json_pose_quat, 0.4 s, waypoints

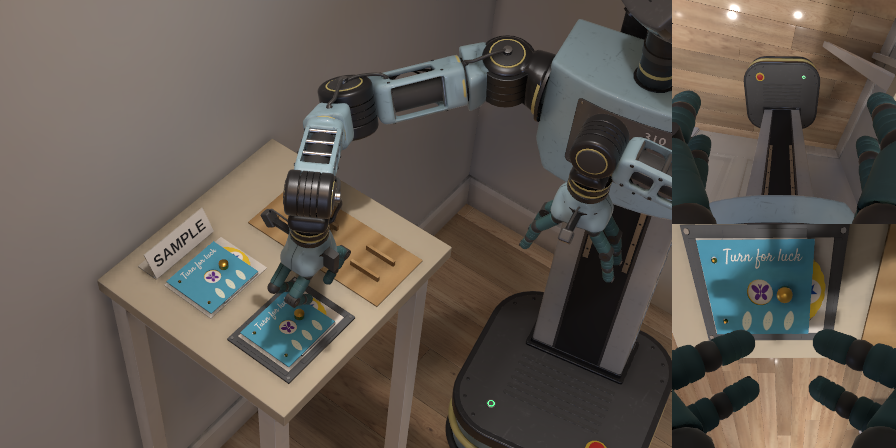R 536 -360 100, 1 0 -100, -98 19 -1, 33, tips 19 -25 109, 19 25 109, -19 25 109, -19 -25 109. L 348 -11 204, 0 0 -100, 0 -100 0, 112, tips 19 66 131, 19 -66 131, -19 -66 131, -19 66 131. Base. Camera 1484 165 1496, -59 -30 -75, -47 88 2
{"right": {"position": [0.536, -0.360, 0.100], "rotation": [0.002, -0.637, 0.771, -0.002], "gripper": 0.033, "thumb": [0.019, -0.025, 0.109], "index": [0.019, 0.025, 0.109], "middle": [-0.019, 0.025, 0.109], "ring": [-0.019, -0.025, 0.109]}, "left": {"position": [0.348, -0.011, 0.204], "rotation": [0.001, -1.000, 0.000, 0.001], "gripper": 0.112, "thumb": [0.019, 0.066, 0.131], "index": [0.019, -0.066, 0.131], "middle": [-0.019, -0.066, 0.131], "ring": [-0.019, 0.066, 0.131]}, "base": [0.000, 0.000, 0.000]}

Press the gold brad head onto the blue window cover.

{"right": {"position": [0.536, -0.360, 0.104], "rotation": [0.001, -0.637, 0.771, -0.001], "index": [0.019, 0.026, 0.109], "middle": [-0.019, 0.024, 0.109], "ring": [-0.019, -0.024, 0.109]}}
